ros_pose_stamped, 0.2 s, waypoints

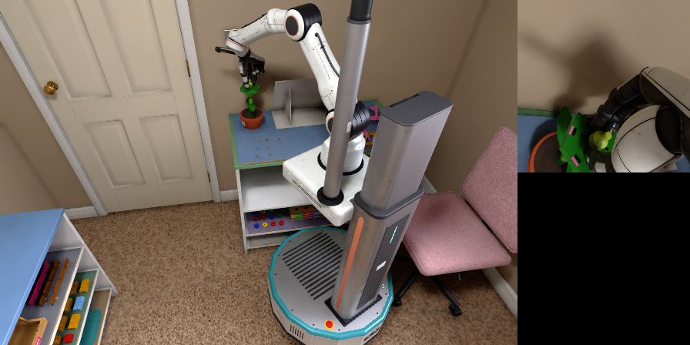R 762 -17 1017, -1 0 -100, 57 -82 -1, 29, tips 21 41 176, 34 91 178, 9 92 178, -14 57 94, -30 56 84. Base. Camera -574 730 1766, 64 -37 -67, -53 -85 -4
pose: {position: {x: 0.7625, y: -0.0174, z: 1.0167}, orientation: {x: -0.954, y: -0.300, z: 0.007, w: 0.001}}
gripper: {position: 0.0295}
thumb: {thumb_x: 0.0213, thumb_y: 0.0409, thumb_z: 0.1764}
index: {index_x: 0.0338, index_y: 0.0914, index_z: 0.1783}
middle: {middle_x: 0.0092, middle_y: 0.0918, middle_z: 0.1777}
ring: {ring_x: -0.0138, ring_y: 0.0571, ring_z: 0.0936}
little: {little_x: -0.0302, little_y: 0.0558, little_z: 0.0838}
base: {forward: 0.0000, left: 0.0000, turn_left: 0.000}

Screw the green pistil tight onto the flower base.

pose: {position: {x: 0.7620, y: -0.0187, z: 1.0182}, orientation: {x: -0.893, y: -0.450, z: 0.000, w: 0.003}}
gripper: {position: 0.0299}
thumb: {thumb_x: 0.0213, thumb_y: 0.0408, thumb_z: 0.1763}
index: {index_x: 0.0335, index_y: 0.0918, index_z: 0.1778}
middle: {middle_x: 0.0092, middle_y: 0.0916, middle_z: 0.1776}
ring: {ring_x: -0.0138, ring_y: 0.0570, ring_z: 0.0936}
little: {little_x: -0.0300, little_y: 0.0558, little_z: 0.0845}
base: {forward: 0.0001, left: 0.0000, turn_left: 0.000}
